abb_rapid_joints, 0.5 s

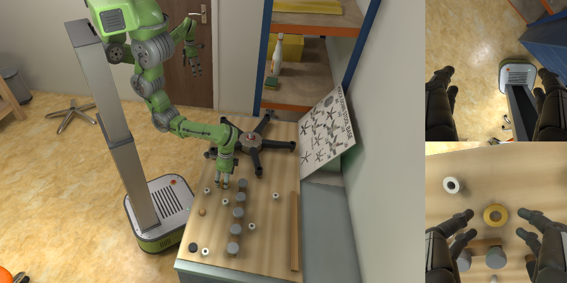R joints 64 -23 34 96 129 137 21, 216 -471 59, 0 0 -100, 72 69 0, 68, tips 18 -42 146, 18 42 146, -18 42 146, -18 -42 146. L joints 13 -34 83 61 125 142 -158, 427 275 164, 0 0 -100, 0 -100 0, 126, tips 18 74 147, 18 -74 147, -18 -74 147, -18 74 147. Torso joints 832. Base. Camera -169 -1098 991, 33 64 -70, 88 -48 -2
T_ROB_R: MoveAbsJ [63.9,-22.6,33.6,96.1,128.7,136.6,20.8], vmax, fine, tool0;
T_ROB_R: g_MoveTo 67.9;
T_ROB_R: Set_thumb [18.5,-42.1,146.3];
T_ROB_R: Set_index [18.4,41.8,146.3];
T_ROB_R: Set_middle [-18.4,41.7,146.2];
T_ROB_R: Set_ring [-18.4,-41.6,146.1];
T_ROB_L: MoveAbsJ [12.6,-34.4,83.3,60.8,124.7,141.7,-157.9], vmax, fine, tool0;
T_ROB_L: g_MoveTo 126.1;
T_ROB_L: Set_thumb [18.4,74.0,146.6];
T_ROB_L: Set_index [18.4,-74.0,146.6];
T_ROB_L: Set_middle [-18.4,-74.0,146.6];
T_ROB_L: Set_ring [-18.4,74.1,146.5];
Set_torso [832.2];
Set_base [0.0,0.0,0.0];

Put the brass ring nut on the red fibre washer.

T_ROB_R: MoveAbsJ [64.0,-20.6,28.8,95.1,133.3,129.7,25.4], vmax, fine, tool0;
T_ROB_R: g_MoveTo 40.9;
T_ROB_R: Set_thumb [18.5,-26.9,146.4];
T_ROB_R: Set_index [18.4,27.1,146.3];
T_ROB_R: Set_middle [-18.4,27.0,146.3];
T_ROB_R: Set_ring [-18.4,-27.0,146.1];
T_ROB_L: Set_index [18.4,-74.1,146.5];
T_ROB_L: Set_middle [-18.4,-74.1,146.5];
